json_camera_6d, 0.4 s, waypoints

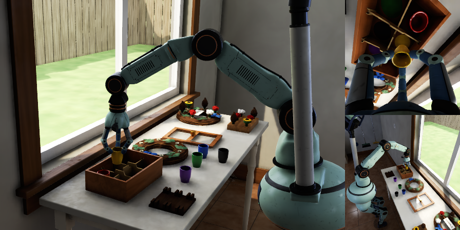R -208 126 1534, -5 95 30, -88 -18 43, 38, tips 0 -28 146, 22 12 146, -25 14 146. Base. Camera 716, 4 -95 -30
{"arm": {"position": [-0.208, 0.126, 1.534], "rotation": [-0.465, 0.243, -0.852, -0.884, -0.183, 0.430], "gripper": 0.038, "thumb": [0.000, -0.028, 0.146], "index": [0.022, 0.012, 0.146], "middle": [-0.025, 0.014, 0.146]}, "base": [0.000, 0.000, 0.000]}

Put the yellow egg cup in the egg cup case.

{"arm": {"position": [-0.212, 0.160, 1.545], "rotation": [-0.465, 0.243, -0.851, -0.884, -0.183, 0.430], "gripper": 0.024, "thumb": [0.000, -0.019, 0.143], "index": [0.015, 0.004, 0.142], "middle": [-0.017, 0.007, 0.143]}, "base": [0.000, 0.000, 0.000]}
